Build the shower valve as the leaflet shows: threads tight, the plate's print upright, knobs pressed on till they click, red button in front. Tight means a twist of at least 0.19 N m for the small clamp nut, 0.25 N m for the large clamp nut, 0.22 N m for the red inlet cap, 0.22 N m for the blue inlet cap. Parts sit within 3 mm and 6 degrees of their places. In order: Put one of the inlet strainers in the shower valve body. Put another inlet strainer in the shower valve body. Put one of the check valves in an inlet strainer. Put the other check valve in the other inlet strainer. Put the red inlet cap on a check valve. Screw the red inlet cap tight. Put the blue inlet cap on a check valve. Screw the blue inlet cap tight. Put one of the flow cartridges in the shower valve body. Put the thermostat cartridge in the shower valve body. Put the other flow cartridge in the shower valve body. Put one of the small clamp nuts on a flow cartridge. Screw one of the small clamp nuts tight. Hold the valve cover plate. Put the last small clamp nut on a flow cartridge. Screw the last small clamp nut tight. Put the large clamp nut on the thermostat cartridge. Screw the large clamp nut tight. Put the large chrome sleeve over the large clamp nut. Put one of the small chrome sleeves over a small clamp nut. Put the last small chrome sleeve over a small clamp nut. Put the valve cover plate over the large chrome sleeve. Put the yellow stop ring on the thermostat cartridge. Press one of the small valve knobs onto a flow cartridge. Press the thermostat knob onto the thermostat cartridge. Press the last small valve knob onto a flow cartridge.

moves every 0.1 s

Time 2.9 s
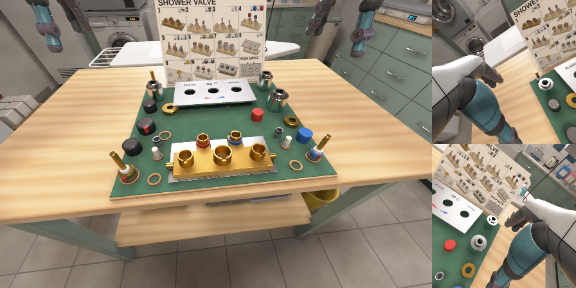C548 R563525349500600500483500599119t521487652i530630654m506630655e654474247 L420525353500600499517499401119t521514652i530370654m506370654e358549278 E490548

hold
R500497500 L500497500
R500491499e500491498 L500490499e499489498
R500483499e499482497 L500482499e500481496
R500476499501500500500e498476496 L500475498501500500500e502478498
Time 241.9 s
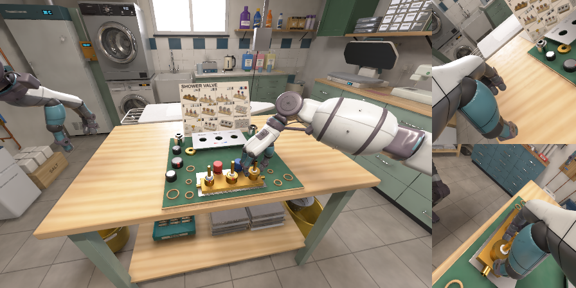C533 R535601362498600501409499459026t522525653i523588655m509555593e640558302 L396562355500600500500500400075t521489654i530395655m506394654e340562245 E490533

Rt500503500i500496499
Rt500511498i501488497m500499496
R501500500t501519496i503481495
R501500500500515500500t501518496m500499496
R501500500500535500500t501518496i503482496m500500496e523493476
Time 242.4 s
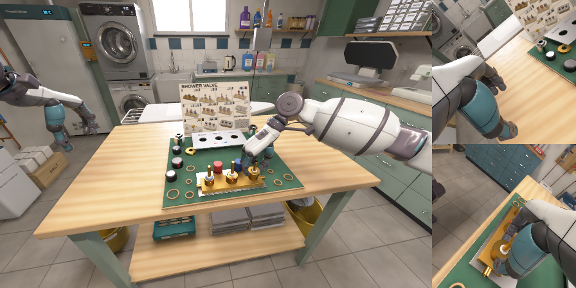C533 R535601362500600500404500473023t521527653i523586654m509554590e641558301 L396562355500600500500500400075t521489654i530395655m506394654e340562244 E490533

R501499499500543500500m500500496
R502499499501543501500m500500496
R501499500501541502500t503516497i501483496m500500496e522489474
R501499499501539502500t503515498i501484497m500500496
R501498499502537501500t503514498i501485497m500500496
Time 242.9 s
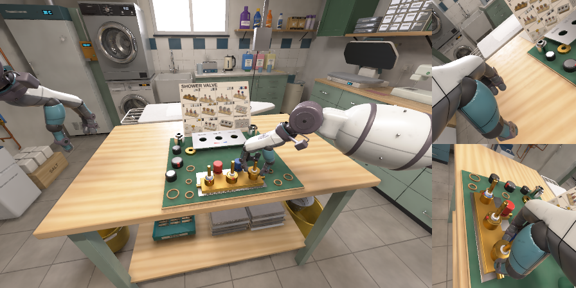C533 R535601362500600499412501548023t520528653i522587655m509555585e651552289 L396562355500600500500500400075t521489654i530395655m506394654e340562245 E490533

R501498499502536500500t503513498i502486497
R501499498501536500500t503511498i502487497m500500496
R501499498501537500500t502508498i501490498
R500499498502539500500t502506499i500491498m500500497
R500499498502542499500m500500497
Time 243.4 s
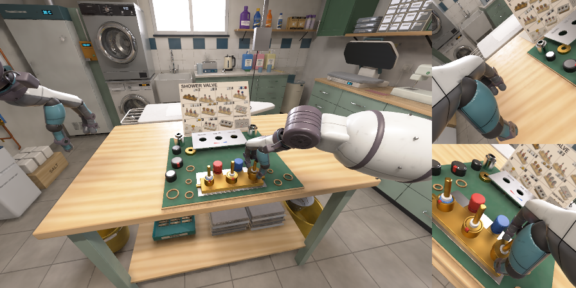C533 R535601363499600499464500593023t521528653i523588655m509556581e651553289 L396562355500600500500500400075t521489654i530395655m506394654e339562245 E490533

R500500498501545499500t502507499i501490498
R499500498500547499500t502508499i501487498e470508535
R499500499500549498500t502509498i502486497
R499501499500550498500e456507543
R499501499500544498500t500504499i501494499e459496538
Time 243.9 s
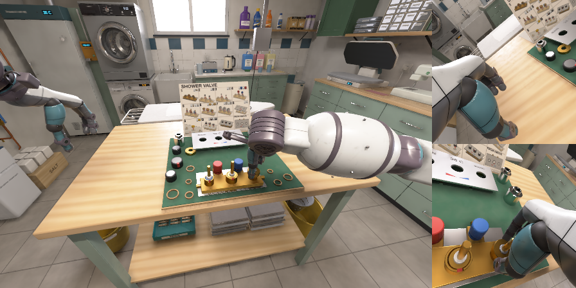C533 R535601363497600501550501587023t522528653i522588655m509556579e636558306 L396562355500600500500500400075t521489654i530395655m506394654e340562245 E490533

R498500498499535498500t499500500i500501500e465489531
R499500498499520498500i500501500e478487519
R499500499499503498500t500499500i500501500
R500500499499483498500
R500500499500463499500t501498500i500501500e530491475
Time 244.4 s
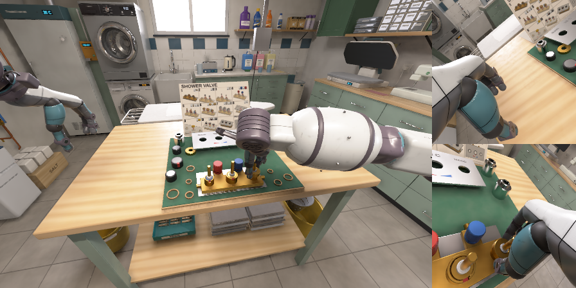C533 R535601362500600500555500584026t522527653i522592655m509556579e630553312 L396562355500600500500500400075t521489654i530395655m506394654e340562245 E490533

R500500499501452500500t500495500i499504500m500500502
R500499499501448500500m500499507
R500500500500450501500e537493459
R500500501500454501500i500500499m500499512
R500500501500457502500i500499500m500501511
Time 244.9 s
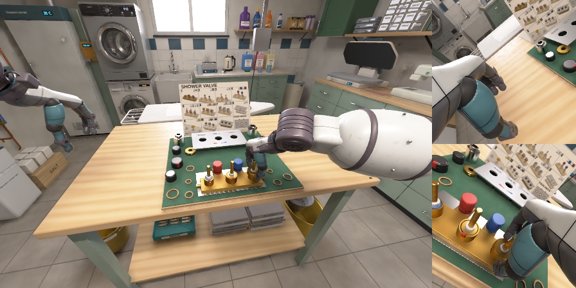C533 R535601362502600500467500595031t522522653i521595654m508554588e648549293 L395562355500600500500500400075t521489654i530395655m506394654e339562245 E490533

R500501501500461502500m500502511
R499501501500464501500m500502510
R499500500500465500500
R499500500500465500500e499499501
R499501500499465500500
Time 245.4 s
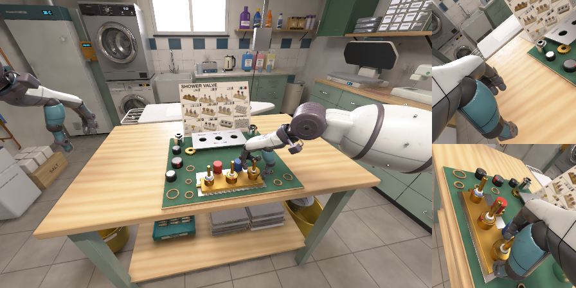C533 R535601362500600501415500552032t521522653i521594655m509555599e653549287 L396562355500600500500500400075t521489654i530395655m506394654e339562245 E490533

R499501500499464500500m500501501
R499501500500463500500
R499502499500462499500m499501499e484503521
R499502499500468499500m499499497
R499503499499475499500i500498500m500499496
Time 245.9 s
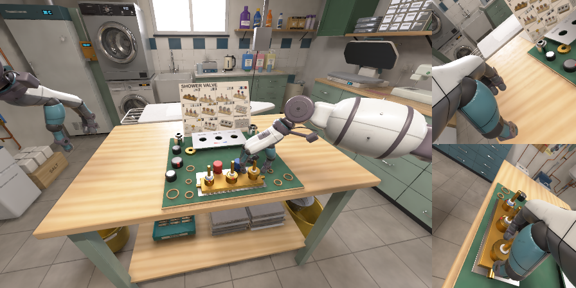C533 R535601362499600501400499491032t521522653i522594655m508555597e647550295 L396562355500600500500500400075t521489654i530395655m506394654e340562245 E490533

R500504499499476498500t500504501i501495500m500499495
R501502499500472498500t500507501i501492500
R501501499500479499500t500510500i501494500m500500498
Rt500500499i500494500
R501500499500503499500t500506499i501494499
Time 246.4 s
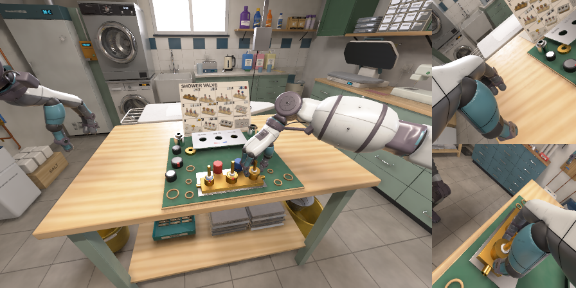C533 R535602362499600500408499460025t522526653i522588655m508555593e640553302 L396562355500600500500500400075t521489654i530395655m506394654e340562245 E490533

R500500499500508499500t500514497i502485497m500499496
R501500499500513499500t501524495i503479494e509495491
R501500499500518499500t502524494i503478494
R501499499501521500500t504525494i503478494m501500496
R501499499501522501500
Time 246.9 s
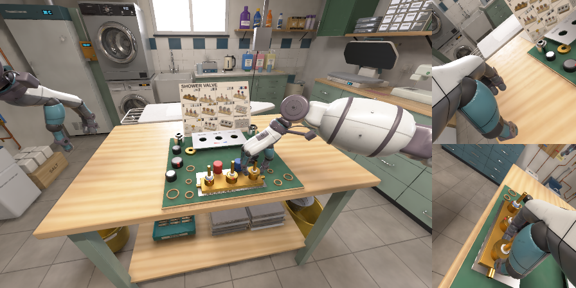C533 R535602362500600500401500489023t520527653i523586655m509555589e644552298 L396562355500600500500500400075t521489654i530395655m506394654e340562245 E490533

R501499499501523501500m500500496
R501499499501523500500m500500496e514491484
R501499499501523500500
R501498499501523501500
R501498498501523501500m500500496
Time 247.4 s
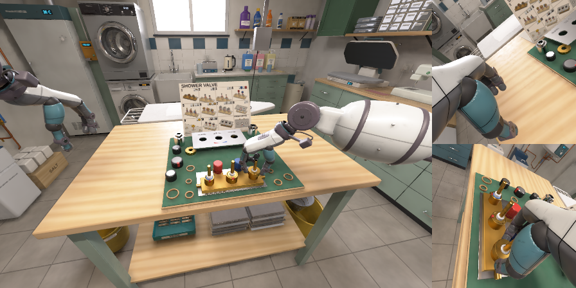C533 R535602362500600499405501530023t519527653i523586655m509555586e650549291 L396561355500600500500500400075t521489654i530395655m506394654e340562245 E490533

R501498498501523501500
R501498498501524501500t508524495m500500496
R501498498502524500500
R500499499500498500500t513524495m500500496
hold
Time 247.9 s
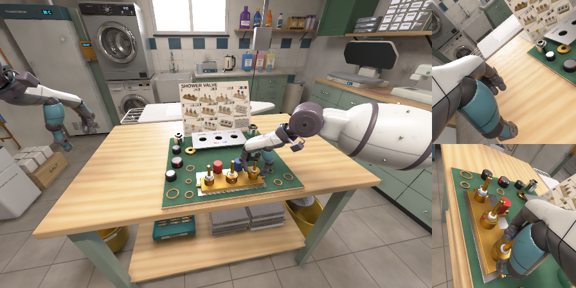C533 R535602363500600498412501548024t517527653i523586655m508556582e652548288 L396561355500600500500500400075t521489654i530395655m506394654e340562245 E490533

hold
Rt510524494i502478494m500500497
hold
hold
R499499498500505500500
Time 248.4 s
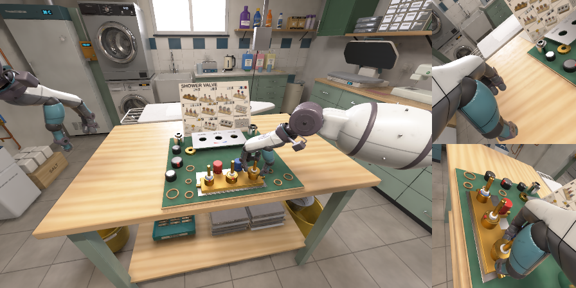C533 R535602363500600498412501548024t519527653i522587655m508556579e652548288 L396561355500600500500500400075t521489654i530395655m506394654e339562245 E490533

R499499498500509500500
R499499498501508500500t511525494
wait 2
Rt505524494
Rt503521496i502482496
Rt502509499i501492499
Rt500499500i500501500
R500499499
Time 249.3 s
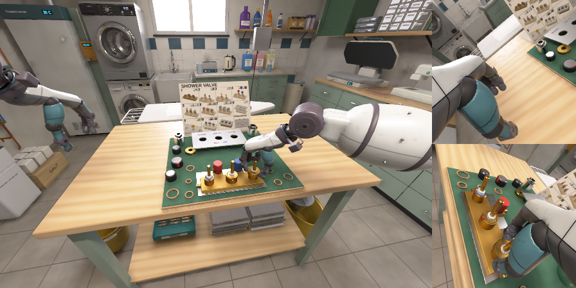C533 R535602363500600498416501555026t523526653i522588655m508556579e652548288 L396561355500600500500500400075t521489654i530395655m506394654e339562245 E490533

hold
Rt501500500i500500499
Rt501498500i500502500
Rt500494500i499506500m500500502
Rt499494500i499507500m500499505
Rt498498500i499504500m500498512
Rm500499509
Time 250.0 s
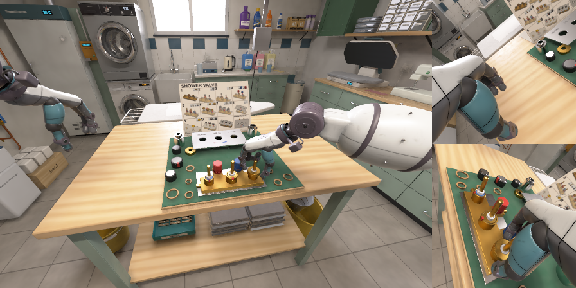C533 R535601363500600498417501555035t523520653i521595655m508555584e652548288 L396561355500600500500500400075t521489654i530395655m506394654e339562245 E490533

R499499499i500499500m500498511
R499497499m500500510
Rm500501510
R500499499
Rm500501505
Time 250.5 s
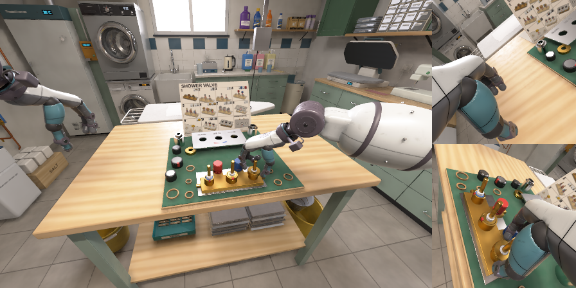C533 R535600362500600499417501555033t522521653i521595655m508555599e652548288 L396561355500600500500500400075t521489654i530395655m506394654e339562245 E490533

hold
R500500500m500501503
R501493500500501500500m500501501
R504484502m500501500
R517478507500503500500m500499497
R531477513500507500500m500498495
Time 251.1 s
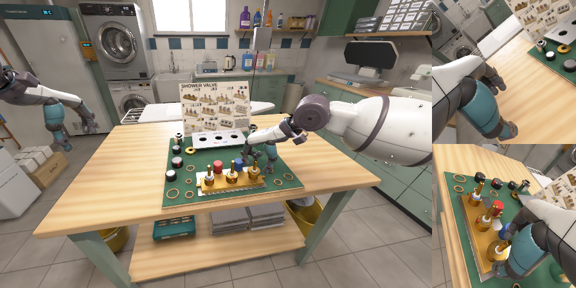C533 R538595364500600498418501557033t522521653i521595655m508555601e654547286 L396561355500600500500500400075t521489654i530395655m506394654e340562245 E490533

R540478517500508500500e512491482
R545479519501509499500m500499497e511490482 Lt500499500m500501500
R546480519501509499500m500500498e510493482 L508502507t500500499i500499500m499500500
R546480520500509499500m500500498e509494484 L517504515501499500500t500495500i500502500m500502500
R546482520500509500500m500500498e507495486 L528508524t500500499i500500499m500501500
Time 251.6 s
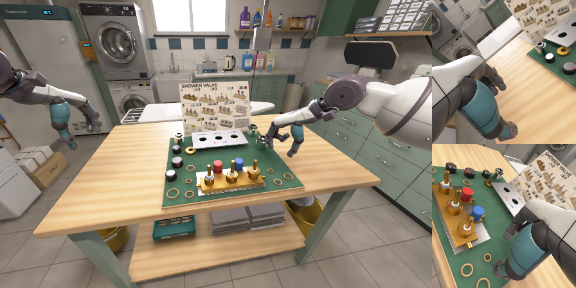C533 R562582374500600499429500570032t522521653i521594655m509554595e660542276 L399561358500600501500501400073t521488653i530394655m505395654e342563249 E490533

R546482520500509500500e506497488 L536512530501498500500t500499500i500503500m500502500
R545482520501508499500m500501499e506496488 L540511534503498501500t500493500i500503500m500503500
R542484518501508499500m500501499 L541512535503498501500t500499500i500502500m500501500
R534486514500507499500 L541511535503498500500
R523491510500505499500 L541512534502498500500
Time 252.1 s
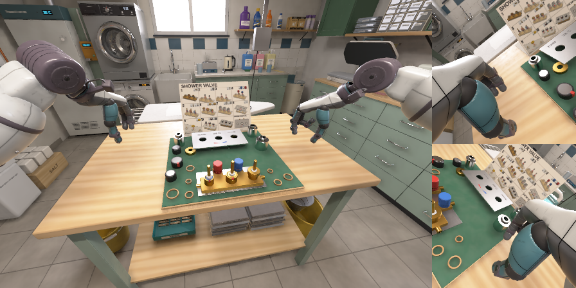C533 R585574383499600499440500580033t522521653i521594655m509554593e662541271 L420568376500600504504504400067t521485653i530398654m506397655e354568270 E490533

R512495505 L541512535502498501500
L541512535503498501500e531504534
L541512534503498500500e531503531
R499500500 L541512534503498500500e533504530
L541513535503498500500e535504530
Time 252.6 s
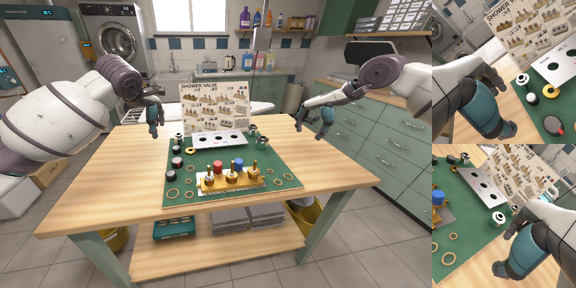C533 R588573384500600500442501581033t522521653i521594655m509554593e663541270 L442575395499600506508506400069t521486653i530398654m506397655e373571289 E490533

L541513535503498500500e536504528
L541513535503498500500e537503526
L541512535504498500500e538502525
L540513534504498501500e540501524
L540513534503498501500e541500522
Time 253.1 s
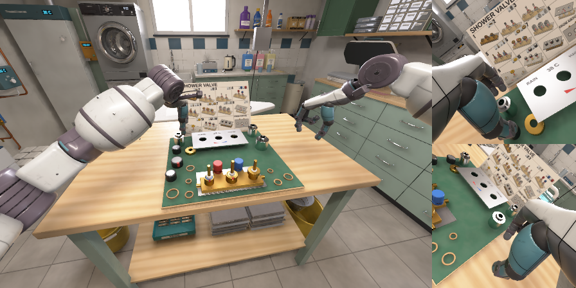C533 R588572384500600500442501581033t522521653i521594655m509554593e663541270 L465582414498599510511510401069t521486653i530398654m506397655e394571304 E490533

L541514535503497500500e543499521
L541515535503497500500e544499519
L540515535504498500500e545498517
L540515534504498500500e547497516
L539516533503498500500
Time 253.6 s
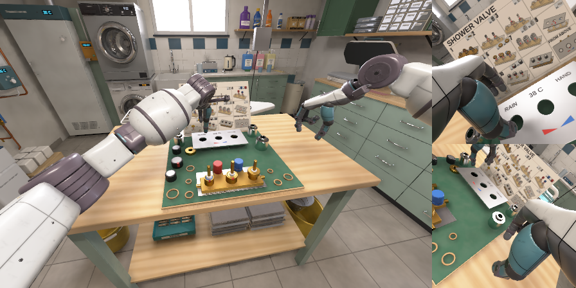C533 R588572384500600500442501581033t522521653i521594655m509554593e663541270 L487590433498599513516514402069t521486653i530398654m506397655e419569314 E490533

L536517531503498500500
L528515525
L518514516503499500500
L508509508
hold
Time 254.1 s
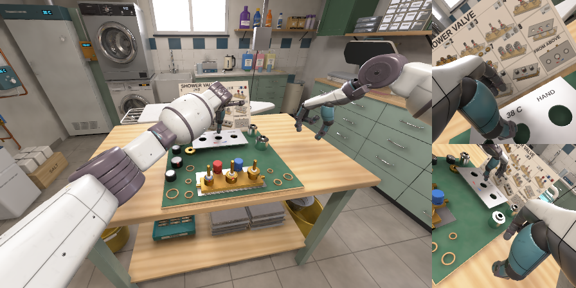C533 R588572384500600500442501581033t522521653i521594655m509554593e662541270 L500597444497599516518516403069t521486653i530398654m506397655e438568318 E490533

hold
hold
L499510503501501501500
L499518505
L499519505
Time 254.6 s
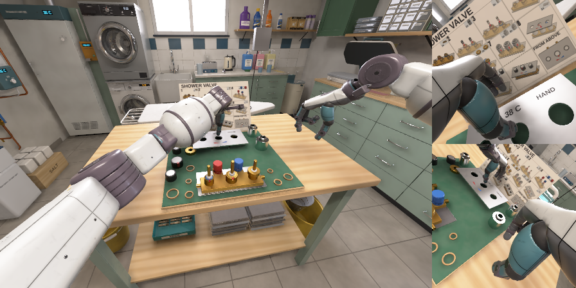C533 R588572384500600500442500581033t522521653i521594655m509554593e663541270 L500601445496598517517518403069t521486653i530398654m506397655e438570318 E490533

L499514503e499504498
L499514501e498504498
L499513500
L500513499
L500512500
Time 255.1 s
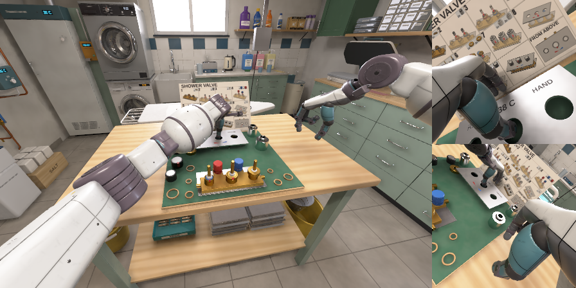C533 R588572384500600500442500581033t522521653i521594655m509554593e663541270 L499609446497598517517518403069t521486653i530398654m506397655e438573317 E490533

L500508500
hold
hold
Lt500499500i500502500m500502500
Lt500495500i500506500m500505500
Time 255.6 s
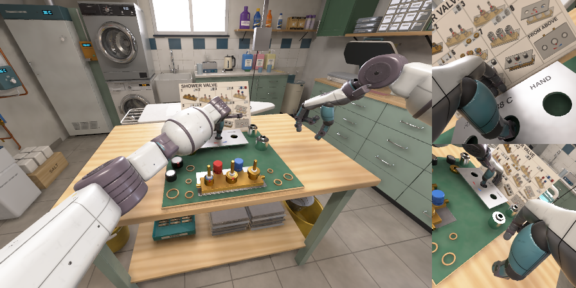C533 R588572384500600500442500581033t522521653i521594655m509554593e663541270 L499610446497598517517518403067t521486653i530398654m506398655e438574317 E490533

Lt500492500i500509500m500509500
Lt500489500i500511500m500510500
L500500501t500495500i500501500m500506500
Lt500499500i500501500m500499500
Lt501494499i500504499m500500499
Lt501488499i500508499m500502499
hold
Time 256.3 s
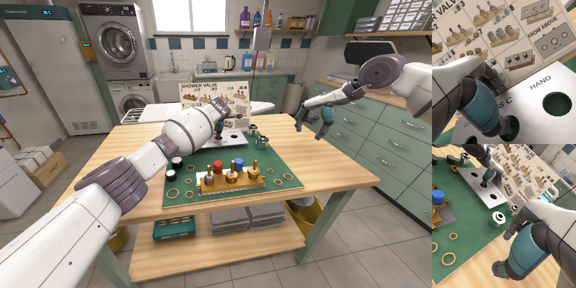C533 R588572384500600500442500581033t522521653i521594655m509554593e663541270 L499611446497598517517518403051t521478653i530407654m506405654e438574317 E490533

Lt501487498i500509499m500505499
Lt501487498i500510499m500506499
hold
Lt501487498
L500498500
L500493500
L500486500
L500480499
L497476498
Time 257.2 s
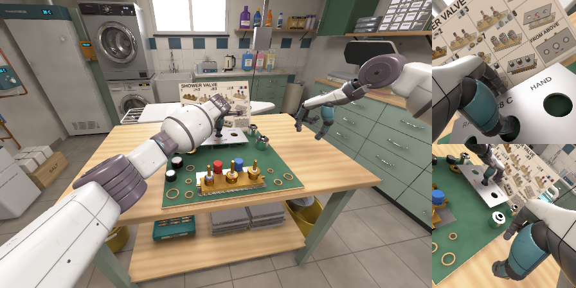C533 R588572384500600500442501581033t522521653i521594655m509554593e663541270 L499606446497598518517518403050t522478653i530407655m506407654e438572317 E490533

L490471495
L482467493e479487500
L472468490e471489498
L465473488e466493495
L461480486e463497492
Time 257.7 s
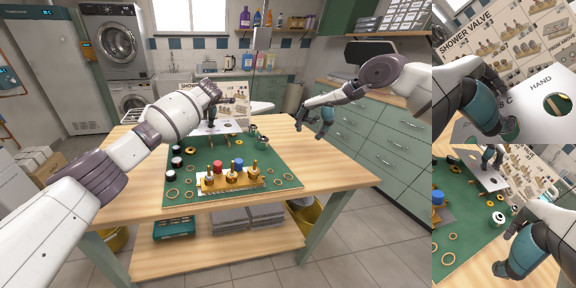C533 R588572384500600500442500581033t522521653i521594655m509554593e663541270 L488591442496598519517519403050t522478653i530407655m506407654e425568316 E490533

L460484485e462499490
L459487485e463500489
L458489485e464502487
L458491485e465502486
L458493484e465501485
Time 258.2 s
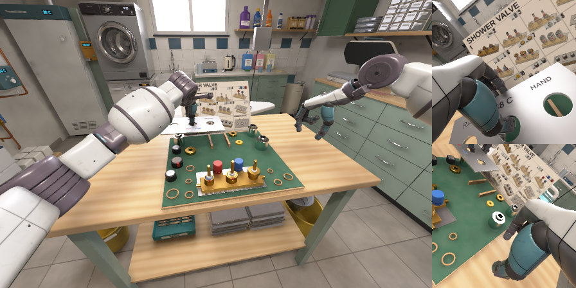C533 R588572384500600500442500581033t522521653i521594655m509554593e663541270 L466584434497598519517519403050t522478653i530407655m506407654e405569309 E490533

L457494484e466502484
L457495485e467502482
L457496485e468500482
L457496485
L458498484
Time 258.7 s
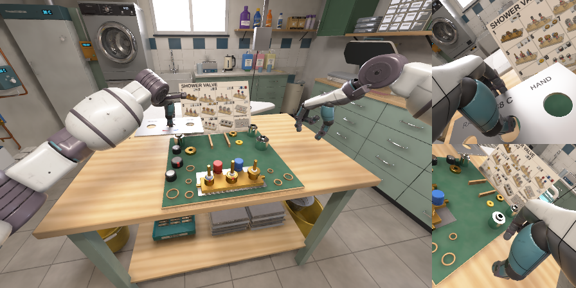C533 R588572384500600500442500581033t522521653i521594655m509554593e663541270 L442582425497598518517519403050t522478653i530407655m506407654e386570299 E490533

L458498484
L458499484e471500478
L457499485t499486498m501504499e472498477
L457499485e474499477
L458499485e476501477
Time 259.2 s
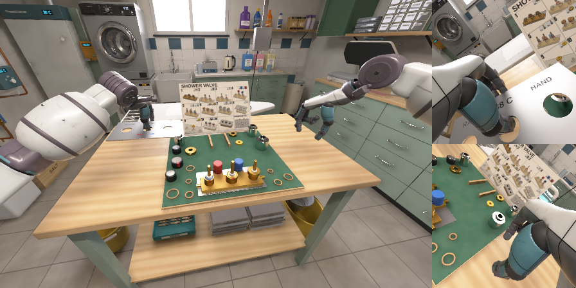C533 R588572384500600500442500581033t522521653i521594655m509554593e663541270 L419582417497598519517519403050t521478653i530407655m506407654e371572287 E490533

L458501484e476500476
L457501484e476498475
L458500484e478498476
L458502485e480499476
L458503485t502486498e480498475
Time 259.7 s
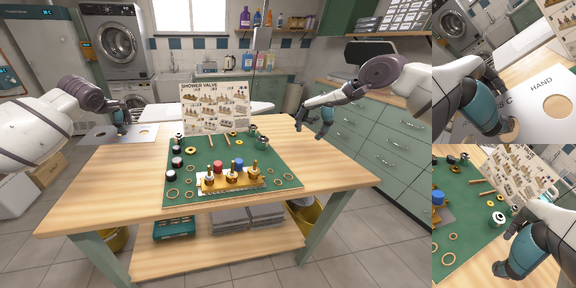C533 R588572384500600500442500581033t522521653i521594655m509554593e663541270 L396583409497598518517519403050t520478653i530407655m506406654e358572273 E490533

L460502485e482497476
L467501488
L477500492
L488501495
hold
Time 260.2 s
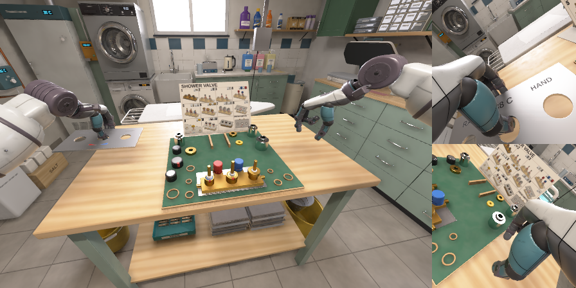C533 R588573384500600500442500581033t522521653i521594655m509554593e663541270 L380585403497598518517518403050t521478653i530407655m506406654e352571264 E490533

hold
hold
R493502507500498500500t500499500i500502500 L500498500499500500500
R485506516500496500500t500495500i500505500
R476510525500494500500t500494500i500506500
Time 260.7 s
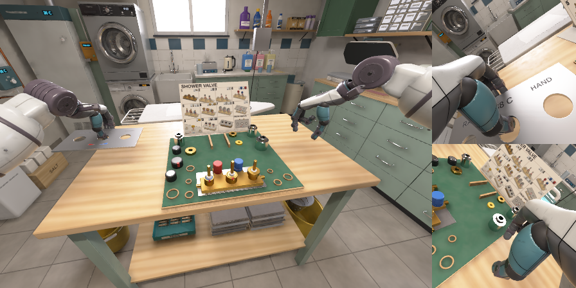C533 R585574388500600500439500579035t522520653i521596655m509554593e660541275 L380585403497598518517518403050t521478653i530407655m506406654e351571264 E490533

R470512532500492500500
R467513535501491500500e475502540
R467514535501491500500e473502539
R467513534501491500500e471504538
R467514535501491500500e468506538 L500498499
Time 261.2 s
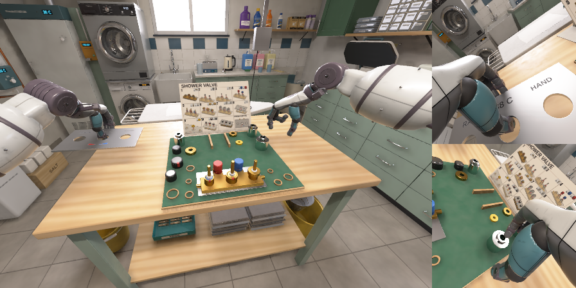C533 R567581406500600499427500568041t522515653i521600655m509554593e647543296 L380585403497598518517518403050t521478653i530407655m506406654e352571264 E490533

R467514535501491500500e466506537
R467514535501491500500e463505537
R467514535501491500500
R467514535501491500500
R467514535501492500500
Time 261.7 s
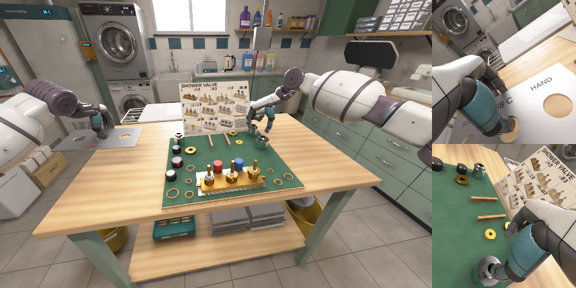C533 R549588426500600499416500554041t522515653i521600655m509554593e625547316 L380584403497598518517518403050t521478653i530407655m506406654e352571264 E490533

R467515535501492500500
R467515535501491500500e444504532
R468516534501491499500e439502530 Lt502486498m499504500
R470515533501492499500e435501526
R472515529501493499500
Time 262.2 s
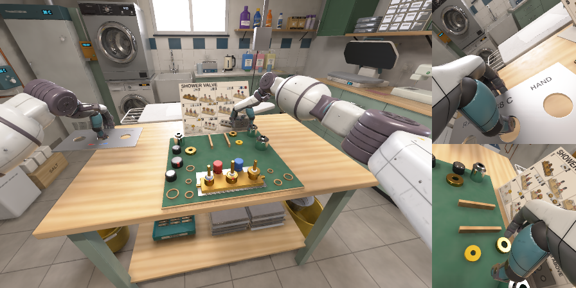C533 R531596445499600499408500539041t522515653i521600655m509554593e593550333 L380585403497598518517518403050t522478653i530407655m506407655e352571264 E490533

R479512523501494499500
R486509515501496499500
R494505507
hold
R502499501501500500500
